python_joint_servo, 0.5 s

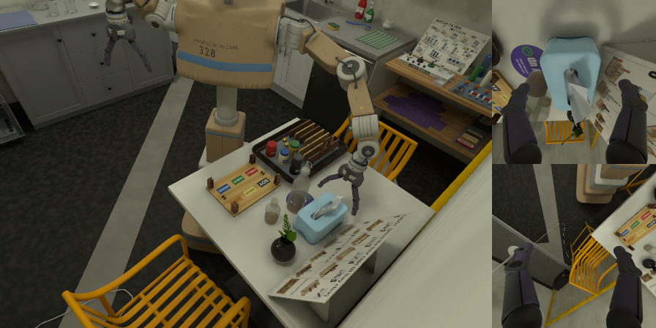R joints 157 29 -132 107 -73 52 65, 337 -277 1406, 0 0 -100, 0 100 0, 126, tips 0 -74 146, 0 74 147. L joints 89 47 -127 45 -46 33 -29, 483 519 1074, 20 -17 -97, 66 76 0, 126, tips 0 79 143, 0 -79 144. Torso joints 747. Base. Camera 1228 248 1947, -69 -7 -72, -17 98 6
right.servo_j([2.738, 0.499, -2.297, 1.872, -1.271, 0.907, 1.135])
right.gripper.move(0.126)
right.move_thumb(0.000, -0.074, 0.146)
right.move_index(0.000, 0.074, 0.147)
left.servo_j([1.553, 0.821, -2.213, 0.781, -0.811, 0.582, -0.511])
left.gripper.move(0.126)
left.move_thumb(0.000, 0.079, 0.143)
left.move_index(0.000, -0.079, 0.144)
torso.move(0.747)
base.move(0.000, 0.000, 0.000)

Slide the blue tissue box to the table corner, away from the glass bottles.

left.servo_j([1.479, 0.761, -2.211, 0.699, -0.762, 0.613, -0.495])
left.move_thumb(0.000, 0.079, 0.144)
